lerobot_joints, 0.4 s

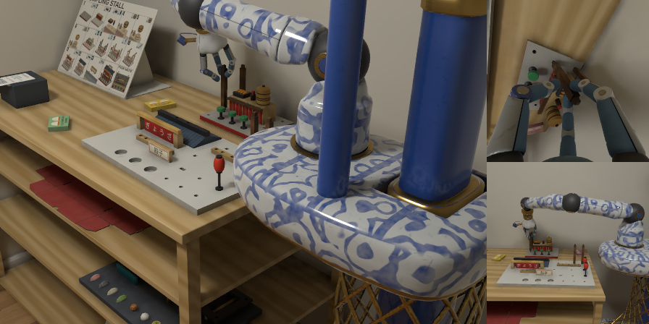R joints -13 80 -75 60 56 66 55, 652 -255 139, 2 -39 -92, -8 -92 39, 17, tips 0 -22 147, 13 5 148, -12 7 147. Torso joints 591. Base. Camera -579 870 647, 64 -63 -43, -70 -72 1
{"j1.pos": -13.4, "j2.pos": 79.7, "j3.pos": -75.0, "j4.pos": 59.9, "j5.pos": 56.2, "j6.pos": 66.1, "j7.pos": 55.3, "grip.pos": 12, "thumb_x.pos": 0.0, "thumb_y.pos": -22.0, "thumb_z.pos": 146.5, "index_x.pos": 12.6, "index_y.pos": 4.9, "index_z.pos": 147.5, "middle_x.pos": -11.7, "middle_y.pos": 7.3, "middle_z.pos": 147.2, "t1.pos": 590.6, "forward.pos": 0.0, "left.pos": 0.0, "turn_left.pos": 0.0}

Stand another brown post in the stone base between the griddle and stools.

{"j1.pos": -13.4, "j2.pos": 80.5, "j3.pos": -74.6, "j4.pos": 59.7, "j5.pos": 56.3, "j6.pos": 65.4, "j7.pos": 56.0, "grip.pos": 1, "thumb_x.pos": 0.0, "thumb_y.pos": -22.0, "thumb_z.pos": 146.6, "index_x.pos": -4.3, "index_y.pos": 2.8, "index_z.pos": 139.7, "middle_x.pos": 4.7, "middle_y.pos": 5.0, "middle_z.pos": 139.5, "t1.pos": 590.6, "forward.pos": 0.0, "left.pos": 0.0, "turn_left.pos": 0.0}
